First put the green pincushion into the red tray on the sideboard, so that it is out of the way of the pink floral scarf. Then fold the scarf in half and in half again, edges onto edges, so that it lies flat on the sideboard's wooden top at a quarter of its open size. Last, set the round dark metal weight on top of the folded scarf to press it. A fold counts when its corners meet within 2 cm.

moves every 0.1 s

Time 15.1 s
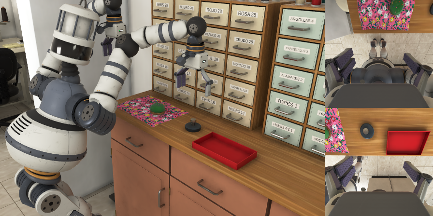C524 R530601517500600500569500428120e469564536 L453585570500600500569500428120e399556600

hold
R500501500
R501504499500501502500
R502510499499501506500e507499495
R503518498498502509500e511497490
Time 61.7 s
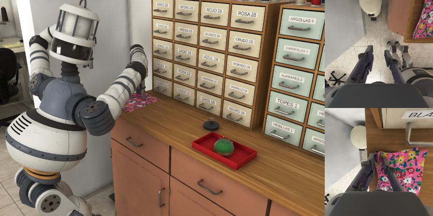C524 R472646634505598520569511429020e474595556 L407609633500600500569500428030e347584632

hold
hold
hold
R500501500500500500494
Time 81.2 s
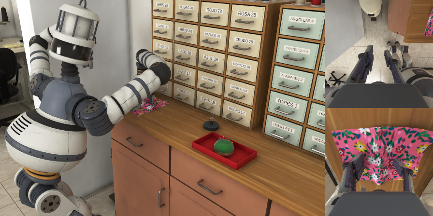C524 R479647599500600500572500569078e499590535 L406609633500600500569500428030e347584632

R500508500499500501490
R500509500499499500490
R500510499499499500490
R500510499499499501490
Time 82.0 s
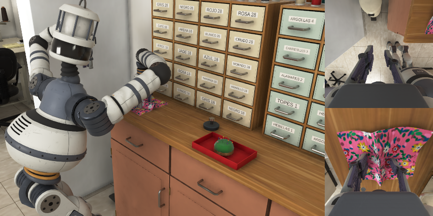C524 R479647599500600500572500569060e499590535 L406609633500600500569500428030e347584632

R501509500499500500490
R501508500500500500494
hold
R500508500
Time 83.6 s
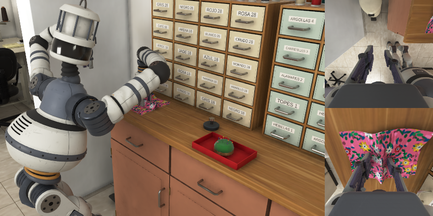C524 R480645600500600499572501569043e498589535 L407609633500600500569500428030e347584632

R500499500500500500460
R499499500500500500460
hold
hold
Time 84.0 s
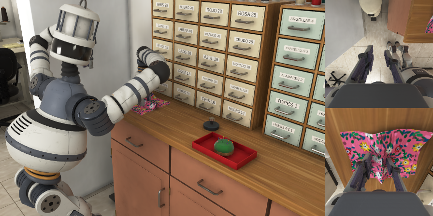C524 R479644600500600499572501569030e498589535 L407609633500600500569500428030e347584632

R500501500500500500461
hold
hold
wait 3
R500500499500500500540
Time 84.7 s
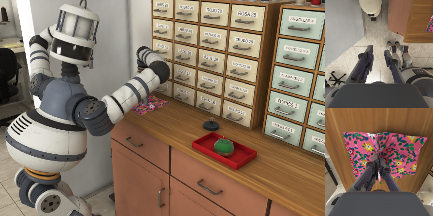C524 R479645600500600499572501569002e498589535 L407609633500600500569500428030e347584632

R499500498500500500540
R499501499500500500540
R499503500500500500540
R500505500500500500540
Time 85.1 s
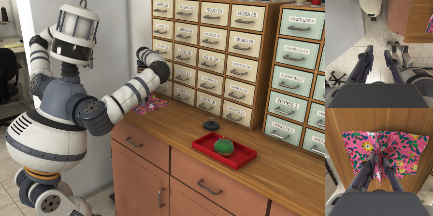C524 R479645600500600499572501569034e498589535 L407609633500600500569500428030e347584632

R500505500500500500538
hold
R500502500
hold
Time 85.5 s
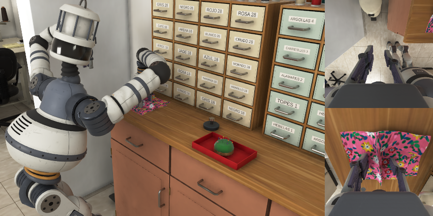C524 R479646600500600499572501569060e498589535 L407609633500600500569500428030e347584632

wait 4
R500501500
R500502500
R500504500
R500505500
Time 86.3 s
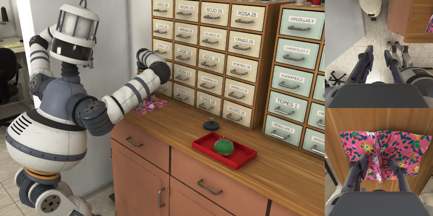C524 R479647600500600500572500569060e499589535 L407609633500600500569500428030e347584632

R500505500
hold
hold
R499505500499500500505
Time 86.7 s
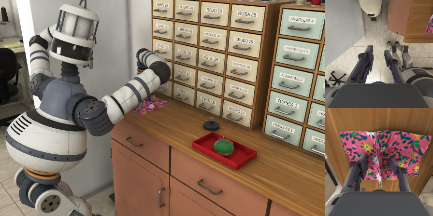C524 R479647600500600500572500569060e499590535 L407609633500600500569500428030e347584632

hold
hold
hold
R499504499
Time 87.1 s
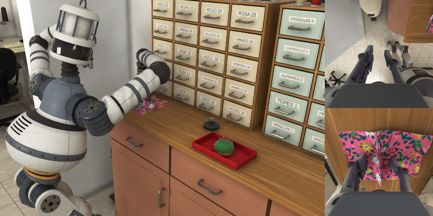C524 R479647600500600499573500569065e498590535 L407609633500600500569500428030e347584632

hold
R500504500500500500504
R500504500
hold
R500504500
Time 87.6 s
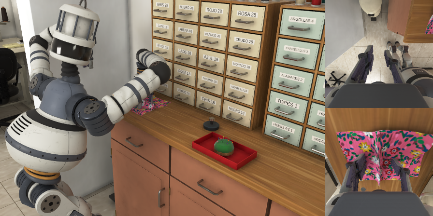C524 R479647600500600500573500569069e499590535 L407609633500600500569500428030e347584632

R500504499500500500505
hold
R500504499
hold
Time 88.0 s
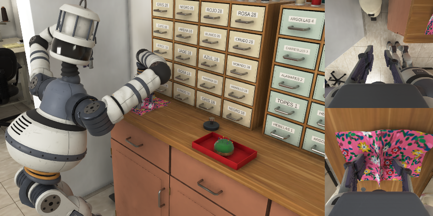C524 R479647599500600500573500569074e499590535 L407609633500600500569500428030e347584632

R500504499499500500504
R500505499
R499505499499500500504
hold
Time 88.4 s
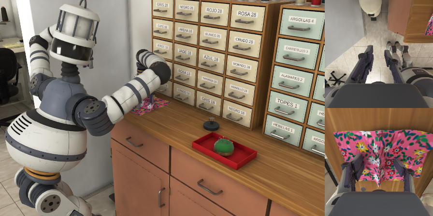C524 R479648599500600500573501569083e499590535 L407609633500600500569500428030e347584632

R499504499500500500504
R499505499
hold
hold
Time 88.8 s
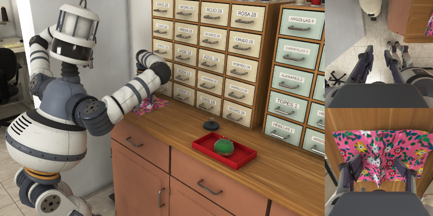C524 R478648599499600500573500569088e499590535 L407609633500600500569500428030e347584632

R500504500499500500504
R501505500
R501504501500500500504
R502505502
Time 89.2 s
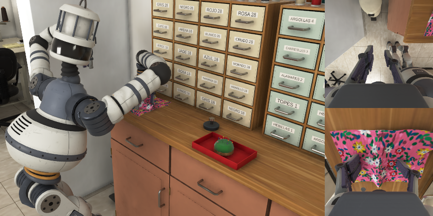C524 R479649599499600499573501569097e499590535 L407609633500600500569500428030e347584632

R502504502500500500503
R503505502
R502504502500500499504
R503505503
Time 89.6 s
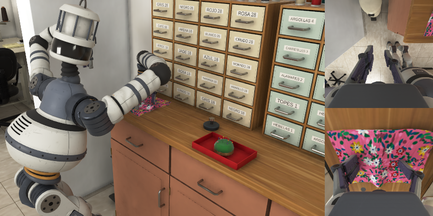C524 R479649600499600499573501569106e499591535 L407609633500600500569500428030e347584632

R503504502500500499503
R503505502
R502504502500500500504
R503505503
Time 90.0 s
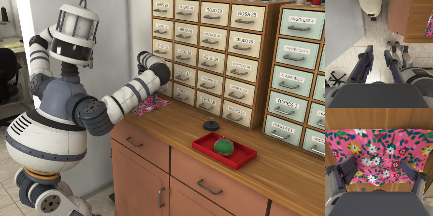C524 R480650600500600499573501569114e499591536 L407609633500600500569500428030e347584632

R503504503501500500503
R503505502
R502504502
hold
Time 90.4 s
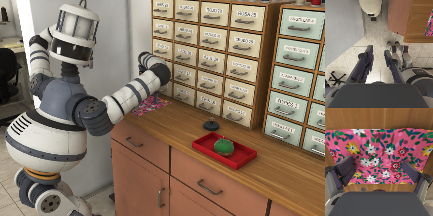C524 R481651601499600499573501569119e499592536 L407609633500600500569500428030e347584632

hold
hold
hold
R502504499
R504504496
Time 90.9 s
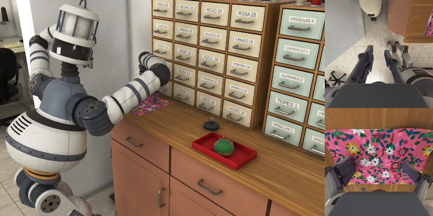C524 R481651601499600499573501569119e499592536 L407609633500600500569500428030e347584632

R507504490500500499500
R510504485
R513504478
R516504474
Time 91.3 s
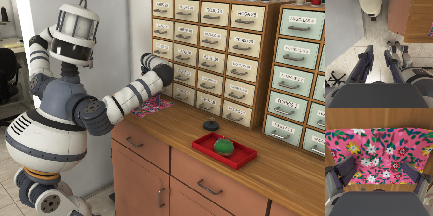C524 R485651595499600500573501569118e502591532 L407609633500600500569500428030e347584632

R518504469
R520504467
R521504468
R523504471
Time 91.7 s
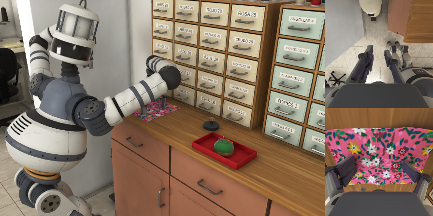C524 R492651584499600500573500569118e508589520 L407609633500600500569500428030e347584632

R521504475
R518504480
R513504486
R509504491
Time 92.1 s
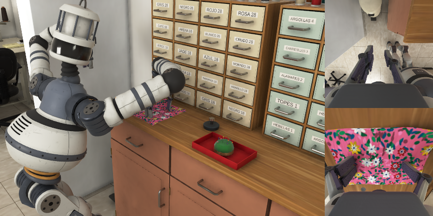C524 R498651578499600500573501569118e511589512 L407609633500600500569500428030e347584632

hold
R502504497
hold
hold
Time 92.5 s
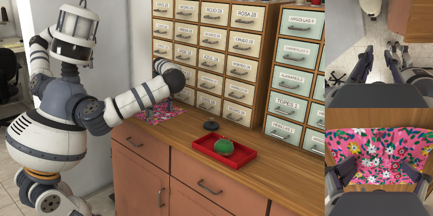C524 R498651577499600500573501569118e512589511 L407609633500600500569500428030e347584632

R501496498500500500494
R501488499500501500490
R501482503501506500490
R500481508501513499478
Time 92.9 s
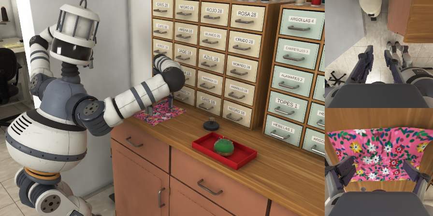C524 R498646578499600500576500565118e511588511 L407609633500600500569500428030e347584632

R501486513502524499500e495494507
R501492515504531499471
R502495517505536500500
R502495518505537500489
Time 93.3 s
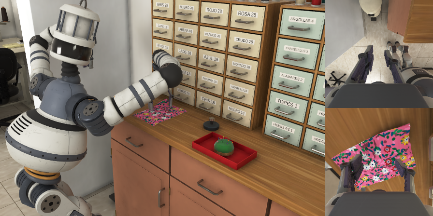C524 R499643583501600505596498529081e509585513 L407609633500600500569500428030e347584632

R501495519505537500500
R502496519505537499488
R502495518504536499500e491493512
R502495518504536499488e491495513
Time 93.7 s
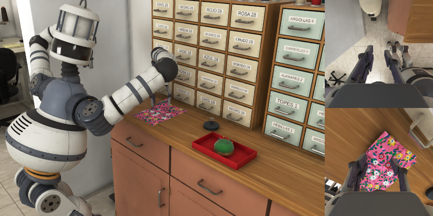C524 R500641591505599509598497480059e505581518 L407609633500600500569500428030e347584632

R501495518505537499500
R501496518505537499490
R502496517505535499500
R503498516504532499500
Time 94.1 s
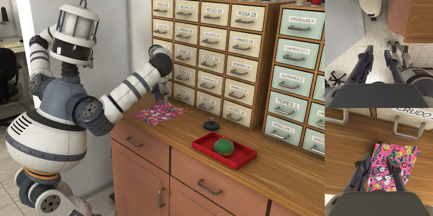C524 R500640597511599511578498437042e500578523 L407609633500600500569500428030e347584632

R506500514503522499500
R508502513502511500500
R506502508501503500500
hold
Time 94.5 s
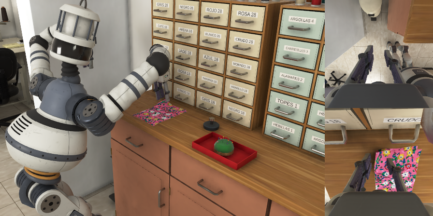C524 R502640602513599511567499426042e497579528 L407609633500600500569500428030e347584632

hold
hold
R502505502e504506500
R502511503501500500500
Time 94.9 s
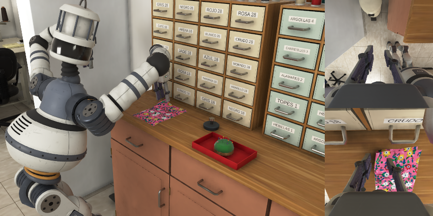C524 R502641602513598511567499426042e497579528 L407609633500600500569500428030e347584632

R503515504
R502514503
R501509502
hold
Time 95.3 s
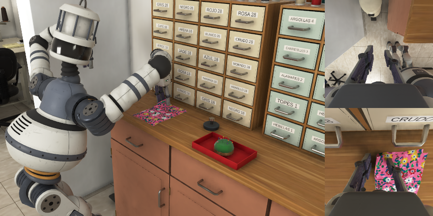C524 R503645603513598512567500426042e499582529 L407609633500600500569500428030e347584632

hold
R501499500500500500483
hold
hold
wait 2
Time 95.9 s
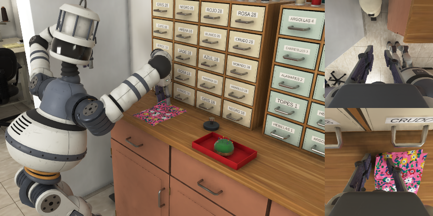C524 R503645603513598512567500426042e499582529 L407609633500600500569500428030e347584632

hold
hold
hold
R500501500500500500476
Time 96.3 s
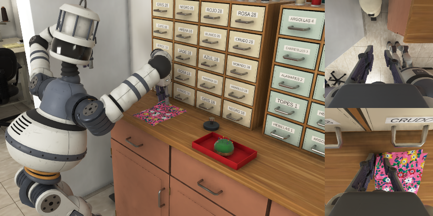C524 R503645603513598512567500426025e499582529 L407609633500600500569500428030e347584632

hold
hold
hold
hold
hold
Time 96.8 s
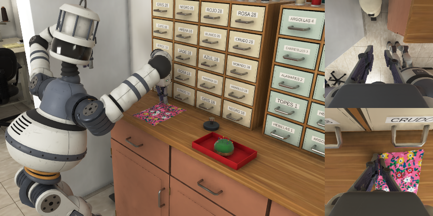C524 R503645603513598512567500426002e499582529 L407609633500600500569500428030e347584632

Re504506500
R500501501e509515500
Re513523500
Re513526501
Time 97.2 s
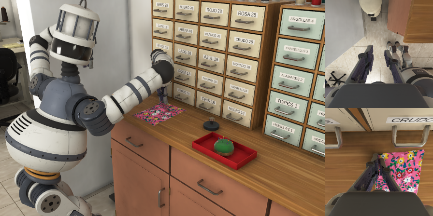C524 R503646603513598512567500426002e502587529 L407609633500600500569500428030e347584632

R500500500e513529500
Re511530503
R500500500498500498500e505521507
R499501501494500494500e494508514
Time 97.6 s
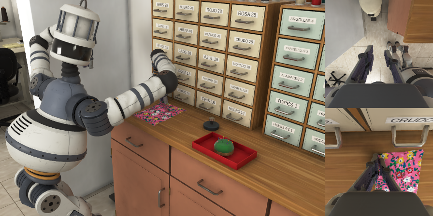C524 R503646603514598511567498426002e505597530 L407609633500600500569500428030e347584632

R498500502490500489500
R497500503487500486500
R497499503486500485500
R497499503486500484500
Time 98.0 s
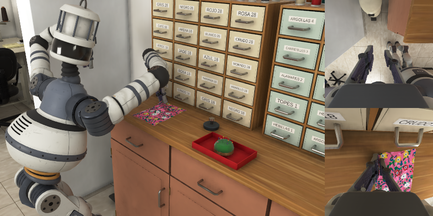C524 R502645604531595494565474428002e497595539 L407609633500600500569500428030e348584632

R497498503486499484500
R497499503485499484500
R497499503485499484500
R497499503485499484500
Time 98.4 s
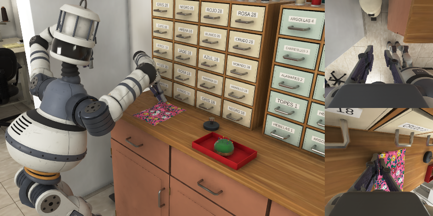C524 R501645605551583478557448437002e484595550 L407609633500600500569500428030e348584632

R497499503487498485500
R497499502488498487500
R498499501491498490500
hold
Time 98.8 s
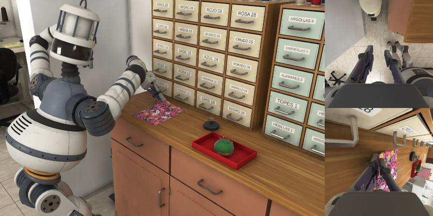C524 R500645606564570468549431447002e473599557 L407609633500600500569500428030e348584632

R500500501499500498500
hold
hold
R500500500500500500516
hold
